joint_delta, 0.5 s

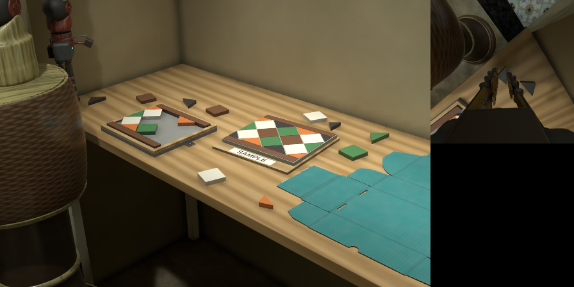R joints -47 2 51 118 1 9 -110, 250 242 66, 0 1 -100, 41 91 1, 21. Torso joints 287. Base. Camera -207 -1513 709, 44 79 -43, 86 -50 -5

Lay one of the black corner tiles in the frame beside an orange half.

R646463487548482507684490 B500500500
